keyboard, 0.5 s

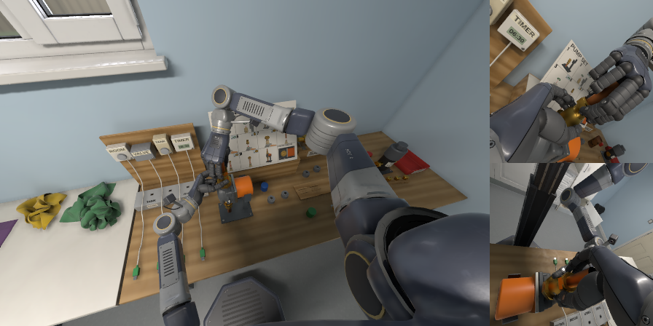R -80 450 357, 0 100 0, -33 0 -94, 34, tips 15 20 125, 23 69 125, 6 69 126, -10 40 66, -21 39 60. L -78 492 358, 94 0 33, 33 0 -94, 29, tips 15 -27 124, 24 -70 125, 6 -71 125, -10 -43 56, -22 -42 51. Base. Head -14 49. Camera 786, 0 75 66, 100 0 0

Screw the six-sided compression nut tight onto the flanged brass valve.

R> f1 w1 e52 x19 thumb 1 23 -5 index -1 -8 -2 middle -1 -8 -3 ring 0 0 -3 little 0 0 -3 L> d1 x15
